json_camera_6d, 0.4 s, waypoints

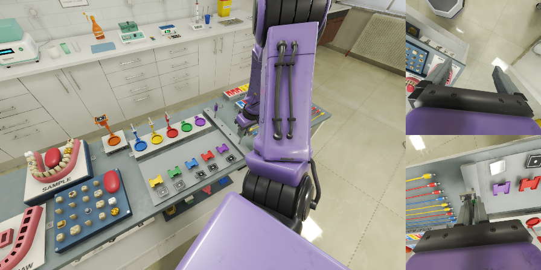R 172 -9 745, -7 57 82, -86 38 -34, 12. L -533 380 74, 0 66 75, -61 59 -53, 94. Base. Head -53 48. Camera 650, 0 -66 -75
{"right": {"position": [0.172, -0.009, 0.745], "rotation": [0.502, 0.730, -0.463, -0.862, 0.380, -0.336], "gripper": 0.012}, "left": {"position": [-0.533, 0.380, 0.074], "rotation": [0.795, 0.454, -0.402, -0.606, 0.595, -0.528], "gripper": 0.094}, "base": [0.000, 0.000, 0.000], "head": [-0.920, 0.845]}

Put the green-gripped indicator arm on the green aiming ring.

{"right": {"position": [0.172, -0.016, 0.737], "rotation": [0.501, 0.733, -0.460, -0.862, 0.380, -0.335], "gripper": 0.000}, "left": {"position": [-0.533, 0.379, 0.074], "rotation": [0.795, 0.454, -0.402, -0.607, 0.594, -0.528], "gripper": 0.094}, "base": [0.000, 0.000, 0.001], "head": [-0.919, 0.845]}
